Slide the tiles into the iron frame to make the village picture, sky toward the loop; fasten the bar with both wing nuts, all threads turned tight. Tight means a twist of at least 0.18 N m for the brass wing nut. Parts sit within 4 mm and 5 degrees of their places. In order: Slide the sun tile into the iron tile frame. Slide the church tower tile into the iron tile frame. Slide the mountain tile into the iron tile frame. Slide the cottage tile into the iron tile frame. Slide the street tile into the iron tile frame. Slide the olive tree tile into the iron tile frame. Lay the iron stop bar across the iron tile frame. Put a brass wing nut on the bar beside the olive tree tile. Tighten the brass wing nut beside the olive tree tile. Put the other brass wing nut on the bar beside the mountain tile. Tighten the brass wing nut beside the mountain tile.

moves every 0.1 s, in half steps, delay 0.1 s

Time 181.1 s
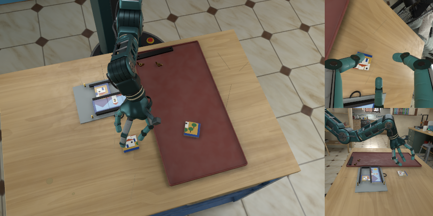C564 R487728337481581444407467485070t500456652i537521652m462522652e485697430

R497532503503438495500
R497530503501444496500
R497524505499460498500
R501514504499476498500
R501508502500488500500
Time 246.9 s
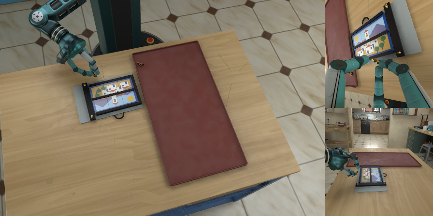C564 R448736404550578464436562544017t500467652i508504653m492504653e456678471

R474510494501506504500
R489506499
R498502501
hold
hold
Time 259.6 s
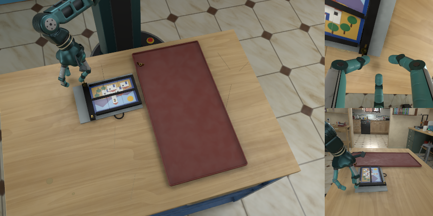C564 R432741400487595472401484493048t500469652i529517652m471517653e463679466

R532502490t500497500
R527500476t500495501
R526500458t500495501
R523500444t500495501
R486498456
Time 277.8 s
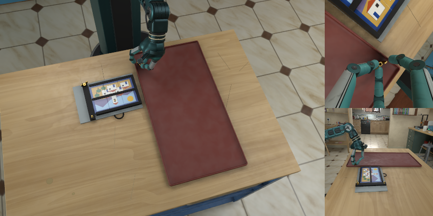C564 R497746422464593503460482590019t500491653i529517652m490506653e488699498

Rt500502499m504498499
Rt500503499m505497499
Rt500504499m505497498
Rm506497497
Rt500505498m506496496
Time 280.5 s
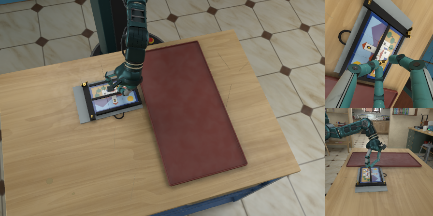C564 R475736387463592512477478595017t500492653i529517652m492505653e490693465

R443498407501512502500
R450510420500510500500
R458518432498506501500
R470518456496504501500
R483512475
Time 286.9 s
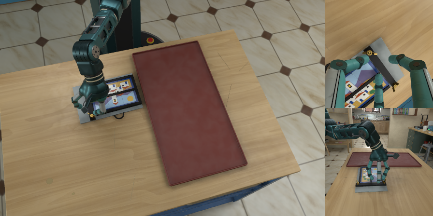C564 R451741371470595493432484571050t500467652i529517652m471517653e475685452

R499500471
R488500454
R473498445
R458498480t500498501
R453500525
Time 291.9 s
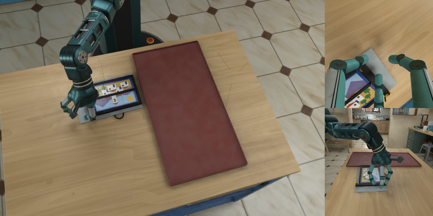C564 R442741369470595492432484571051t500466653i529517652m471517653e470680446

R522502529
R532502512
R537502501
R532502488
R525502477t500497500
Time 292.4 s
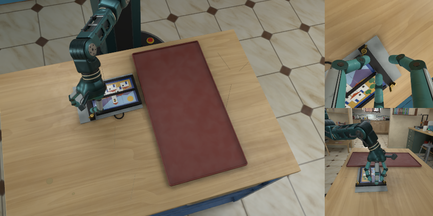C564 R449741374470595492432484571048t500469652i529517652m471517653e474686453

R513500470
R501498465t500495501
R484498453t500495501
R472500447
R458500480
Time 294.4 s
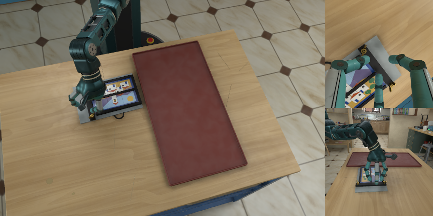C564 R449741373470595492432484571048t500469652i529517652m471517653e474686453

R513502470t500496501
R501500465t500495501
R484498453t500495501
R471498445t500495501
R458498480
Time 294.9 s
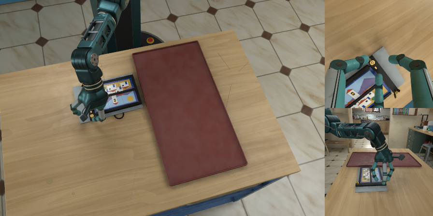C564 R449741364470595493432484571051t500466653i529517652m471517653e474680445

R453500527t500501500
R472500551
R495498553t500502500
R513500542
R522502527
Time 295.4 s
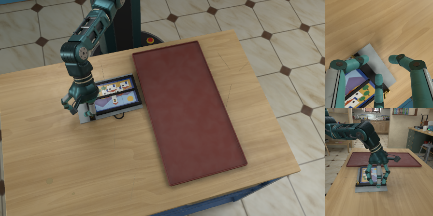C564 R443741371470595492432485571050t500466653i529517652m471517653e471682449

R530502513
R536502503
R534502489t500499500
R527502476
R512500468t500496501
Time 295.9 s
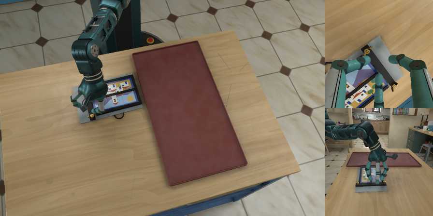C564 R450741373470595493432484571048t500470652i529517652m471517653e475686453

R499500463t500495501
R484500453t500495501
R472498447t500495501
R458498482
R455500526t500501500
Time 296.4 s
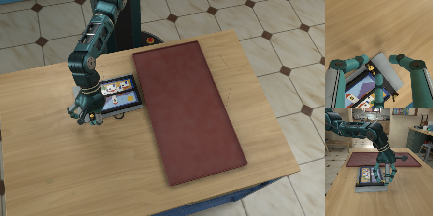C564 R447741361470595493432484571051t500465653i529517652m471517653e472677442

R471500549
R495498551
R511500543t500501500
R522502529
R531502515
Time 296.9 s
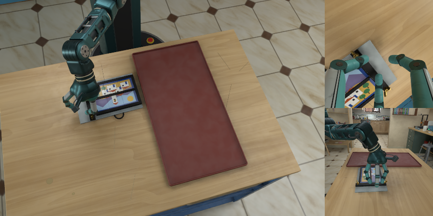C564 R444741373470595492432485571050t500466653i529517652m471517653e471684451

R537502501
R534502487t500499500
R527502476
R513500470t500496501
R499498463t500495501
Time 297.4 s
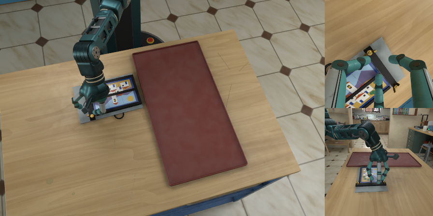C564 R451742371470595493432484571048t500470652i529517652m471517653e475685452

R484498453t500495501
R472498447t500495501
R458500482
R455500524t500501500
R471500549
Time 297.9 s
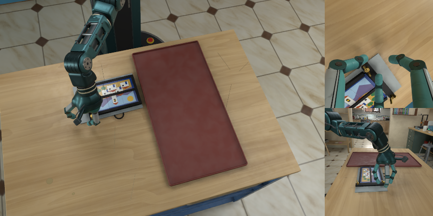C564 R444742363470595493432484571052t500464653i529517652m471517653e471676442

R495498553t500502500
R514500544
R522502529
R530502513
R535502501
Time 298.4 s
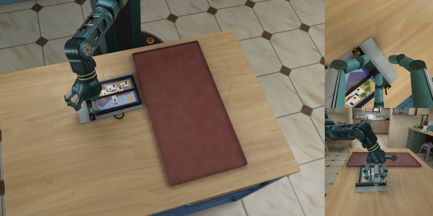C564 R445741374470595492432485571050t500467653i529517652m471517653e472685453

R533502485t500499500
R526502475
R511500472t500496501
R498498476t500494501
R495498487
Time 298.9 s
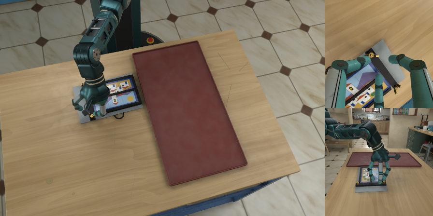C564 R451742370470595493432484571048t500470652i529517652m471517653e475684450

Rt500494501
hold
Rt500496501
Rt500501501i498499500m503498500
R497494497t500508500i493496500m508496500
R497486497500498500500t500512500i490494500m511494500
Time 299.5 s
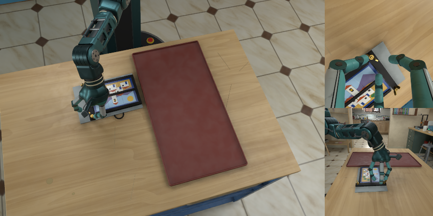C564 R451742369470595493432484571050t500466653i529517652m471517653e474683449

R497474497498490501500t500501499i490494500m511494500
R497466495497478503500t500506498i498499499m503498499
R497468497493458506500t500517494i487493494m513492493
R500480494491442506500t500525490i478487486m523487485
R502494493489436507500t500499501i501501502m499500502
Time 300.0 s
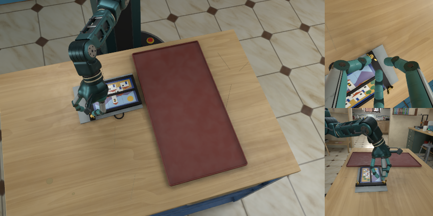C564 R451735367470594485420484558026t500475652i518510651m484509651e473683449

R502502491487436507500t500495504i506503505m493504505
R500504492487434507500t500494505i507504506m491505506
R500500492488434509500
R500496492487436507500t500503499i496498498m504498499
R500496494487436507500t500512494i483490490m516491491
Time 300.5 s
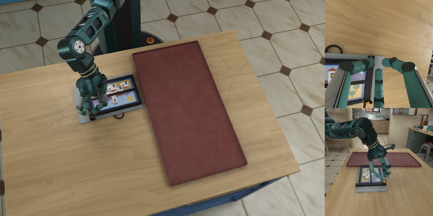C564 R451735364481589459402480503019t500481652i515509652m486508652e470683450

R500508494487438507500t500502500i497498499m502499499
R500520494489444505500t500506498i493496497m507496496
R503520497490458503500t500494503i508505504m492505504
R502514499494474502500t500496502
R502508501
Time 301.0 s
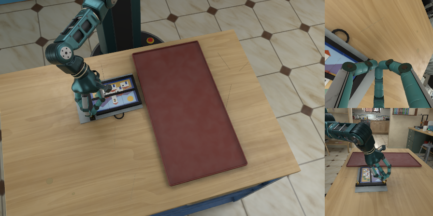C564 R452737363503583444414473456003t500487650i508504649m492505649e464678446

R501502502499498502500
hold
R500500500500500500500
hold
hold
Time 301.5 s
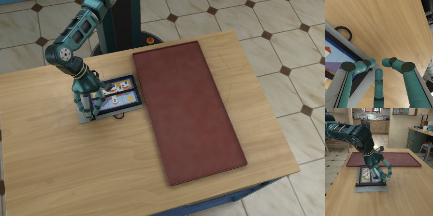C564 R453738363505582443417472452017t500483652i515508652m485508652e464678446

R500504500
R502508499
R502516499
R500522500500502500500
R500516500500518500500
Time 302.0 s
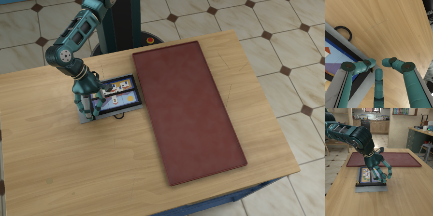C564 R453740363505582443417472452017t500483652i515508652m485508652e464677445

R502508499500536500500
R502504501500548500500
R502500499498554501500
R502500499498556501500
R502500499500556500500
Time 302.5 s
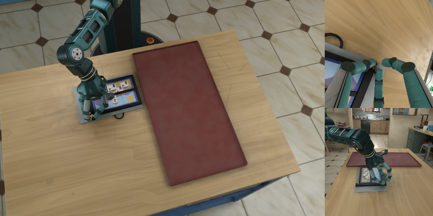C564 R452743363486582445406472482018t500482652i515508652m485509652e469684452

R502500499500554500500
R502500499501554502500t500501500
R502500499501556502500
R502500499498556501500
R501500498498556501500
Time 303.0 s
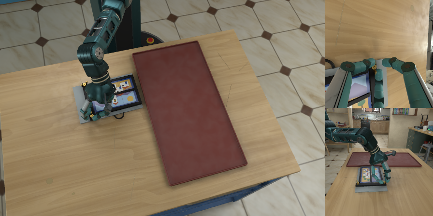C564 R452743363459582460410471532019t500482652i515508652m484509653e477687455

R501500498500556500500
R501500498500556500500t500502500m502499500
R501500498500556500500m502499499
R499500498500556500500
R499500498498556501500t500503499m503498498
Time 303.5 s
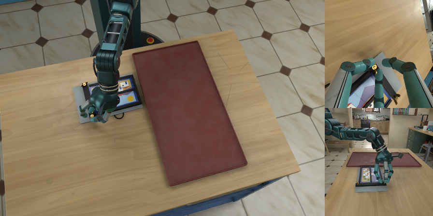C564 R452743363445582486438471572020t500481653i515508652m483510654e482685449

R499502498498554501500
R499500496500550500500t500504499m504498498
R499500498500538500500
R499500498500524500500t500505499m505497498
R499500498500514500500m505497497
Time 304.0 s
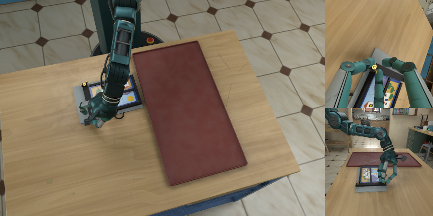C564 R452743364443582510475471592020t500481653i515508652m483510654e484676438

Rt500506498
Rm506496496
hold
Rt500504498i503502501m504498496
Rt500497498i508504501m499501496
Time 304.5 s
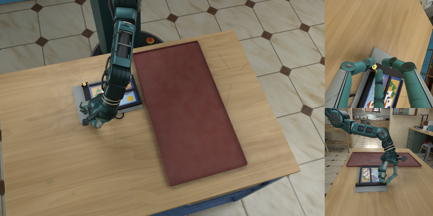C564 R452743364444582513480471593020t500481653i515508652m483510654e485674436

Rt500491498i511506500m493504496
R499500498t500489499i509505500m492505497
Rt500490500m492504498
Rt500496501m495503499
Rm497502501
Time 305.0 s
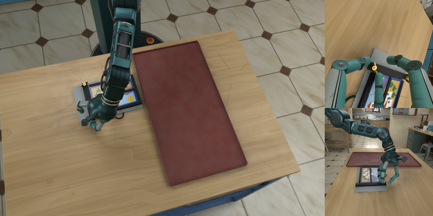C564 R451743363444582513481471594042t500470651i525515653m475514650e485673436

Rt500501501m500500503
hold
hold
hold
R500492500
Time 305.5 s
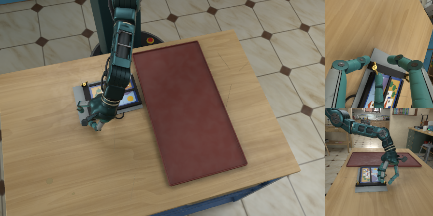C564 R451743364444582514481471594044t500469653i526515653m473515652e485673436

R502484501
R510476508499496498500
R523474519499490498500
R547482537500482500500
R570496554502476499500
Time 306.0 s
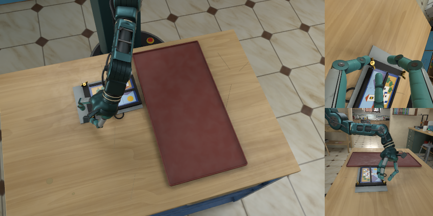C564 R454738365444582511477472593044t500470653i526515653m474515652e486678441

R580502560501472498500
R580502562501470498500
R578502560502470499500
R580502560500470500500
R580504560499470498500
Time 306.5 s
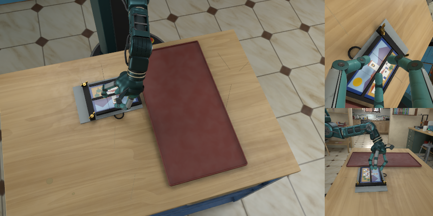C564 R474737380444583497453472584044t500470653i526515653m474515652e492692462

R575504559501472498500
R562508546501478498500
R543514532502484499500
R521516517502492499500
R505512505
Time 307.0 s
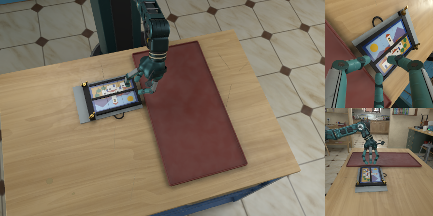C564 R492739394448584484435473571044t500470653i526515653m474515652e494697478

R500508500
hold
hold
R500504500
R500508500
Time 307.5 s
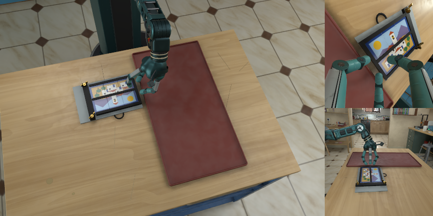C564 R493741394448584484434473570044t500470653i526515653m474515652e494697479

R494512500
R487514499
R480510495
R471506491
R459506486
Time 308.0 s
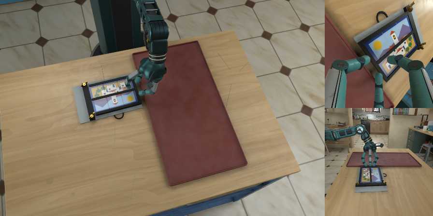C564 R491743394449584484434473570044t500469653i526515653m474515652e493697479

R457506486t500501500
R458506488
R462506489m499501502
R471506493
R478506495t500502499
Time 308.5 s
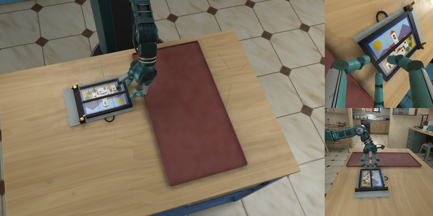C564 R483743391449584484434473570044t500469653i526515653m475515651e492697477

R484506496m498501502
Rm497502502
Rm497502503
Rt500503500m496502503
Rt500499500i503502500m493504503
R491502498t500493500i508505500m487508502
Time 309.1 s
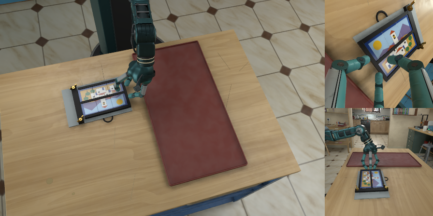C564 R482743391449584484434473570043t500469653i526515653m475514652e491697477

R494494500t500485500i512507500m479512502
R504476507498492501500t500478499i515508500m473516500
R517454516498482501500t500486499m476514498
R525430525500470500500t500495500m494503499
R531416531500460500500m505497500
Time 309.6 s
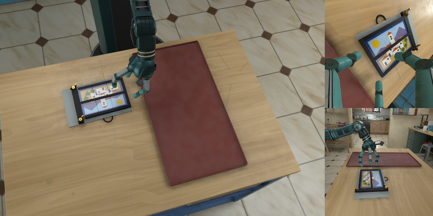C564 R484736393450584479428473564090t500448652i542524653m448530652e491698479

R531418531500458500500m509495500
R527428526501462502500
R519446518501474502500
R511466512502484499500
R505484505
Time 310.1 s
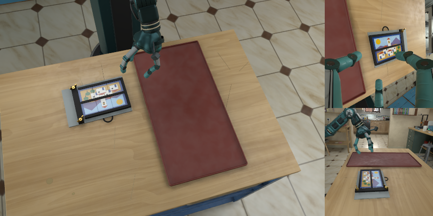C564 R491717399459584463411473538084t500449653i543525653m456526652e491698483

hold
hold
hold
hold
hold
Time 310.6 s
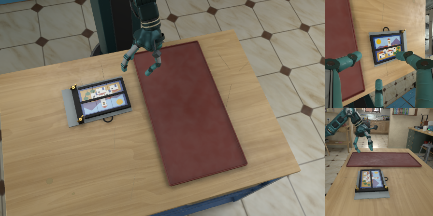C564 R491716400460584464411473536084t500449653i543525653m456525652e491698482

hold
hold
hold
hold
hold
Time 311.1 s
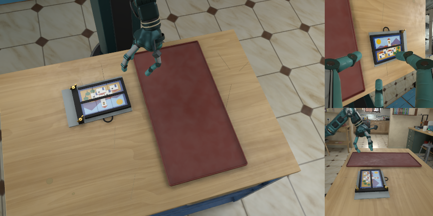C564 R491716400460584464411473536084t500449653i543525653m456525652e491698482

done
